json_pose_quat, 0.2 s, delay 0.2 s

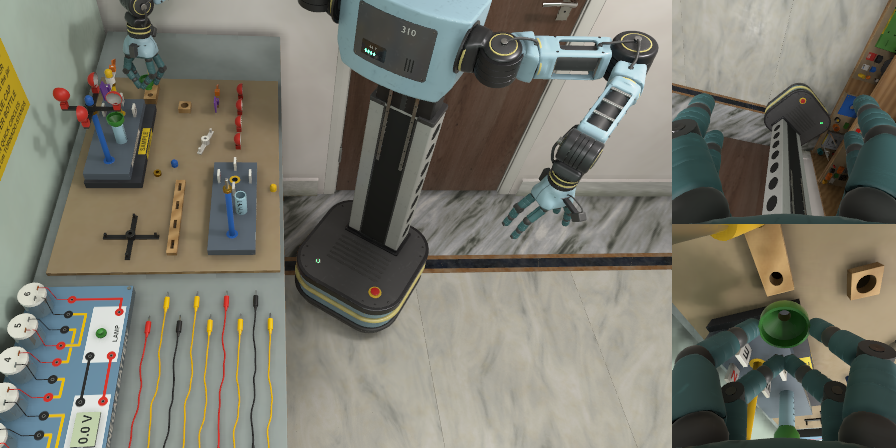R 331 -618 111, 20 6 -98, -35 94 -2, 36, tips 19 -26 131, 19 27 131, -19 6 130, -19 -6 130. L 250 469 195, 0 0 -100, 77 -64 0, 112, tips 19 66 131, 19 -66 131, -19 -66 131, -19 66 131. Base. Camera 1180 408 1139, -56 -26 -79, -51 85 8
{"right": {"position": [0.331, -0.618, 0.111], "rotation": [0.104, -0.178, 0.979, 0.010], "gripper": 0.036, "thumb": [0.019, -0.026, 0.131], "index": [0.019, 0.027, 0.131], "middle": [-0.019, 0.006, 0.130], "ring": [-0.019, -0.006, 0.130]}, "left": {"position": [0.250, 0.469, 0.195], "rotation": [0.001, 0.907, 0.422, -0.001], "gripper": 0.112, "thumb": [0.019, 0.066, 0.131], "index": [0.019, -0.066, 0.131], "middle": [-0.019, -0.066, 0.131], "ring": [-0.019, 0.066, 0.131]}, "base": [0.000, 0.000, 0.000]}

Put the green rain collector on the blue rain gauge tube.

{"right": {"position": [0.313, -0.511, 0.123], "rotation": [0.099, -0.303, 0.947, 0.031], "gripper": 0.022, "thumb": [0.019, -0.017, 0.129], "index": [0.019, 0.013, 0.128], "middle": [-0.019, -0.005, 0.125], "ring": [-0.019, 0.004, 0.125]}, "left": {"position": [0.251, 0.469, 0.195], "rotation": [0.002, 0.907, 0.422, -0.001]}}
